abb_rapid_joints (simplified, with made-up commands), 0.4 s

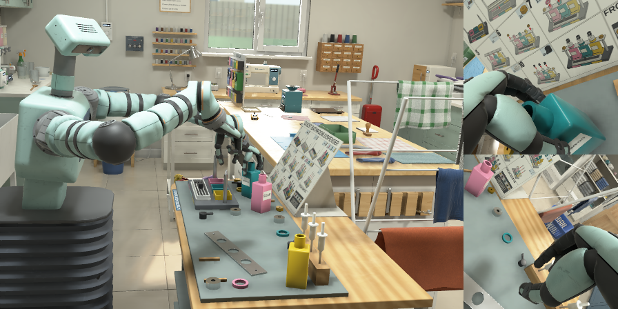R joints 71 84 -42 114 109 -85 55, 499 -261 274, 0 0 -100, 94 34 0, 14, tips 13 21 104, 13 58 105, 5 36 62. L joints 84 44 -76 70 78 -89 108, 669 219 108, 0 0 -100, -85 -53 0, 49, tips 13 -6 105, 20 -67 105, 5 -68 105. Torso joints 251. Base. Camera 268 -1630 631, 17 96 -24, 99 -16 5
T_ROB_R: MoveAbsJ [71.1,83.5,-41.6,114.1,109.1,-84.9,55.3], v10, fine, tool0;
T_ROB_R: g_MoveTo 14.0;
T_ROB_R: Set_thumb [13.0,20.5,104.4];
T_ROB_R: Set_index [12.8,57.8,105.1];
T_ROB_R: Set_middle [5.4,36.4,62.0];
T_ROB_L: MoveAbsJ [84.4,44.4,-75.8,69.7,78.4,-88.8,108.0], v10, fine, tool0;
T_ROB_L: g_MoveTo 49.1;
T_ROB_L: Set_thumb [12.9,-5.8,104.7];
T_ROB_L: Set_index [19.8,-67.2,105.4];
T_ROB_L: Set_middle [5.4,-67.8,104.7];
Set_torso [251.2];
Set_base [0.0,0.0,0.0];

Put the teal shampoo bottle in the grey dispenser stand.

T_ROB_R: Set_thumb [13.0,20.6,104.4];
T_ROB_R: Set_index [12.8,57.5,105.1];
T_ROB_R: Set_middle [5.4,36.6,61.4];
T_ROB_L: MoveAbsJ [86.4,45.6,-74.6,70.8,81.2,-91.8,107.8], v80, fine, tool0;
T_ROB_L: g_MoveTo 32.4;
T_ROB_L: Set_thumb [13.3,-16.5,104.2];
T_ROB_L: Set_index [19.6,-61.9,105.1];
T_ROB_L: Set_middle [5.4,-63.4,104.6];
